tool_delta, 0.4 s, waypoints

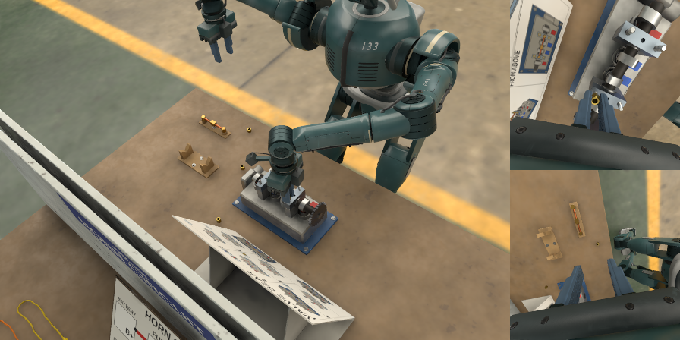R -213 827 1174, 0 100 0, 67 0 74, 40. L -51 991 741, -1 100 0, 49 1 87, 12. Base. Camera 1141, -11 76 64, 99 14 0

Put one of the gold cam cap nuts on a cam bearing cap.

R500500500 L500500511500500499488 B500500500
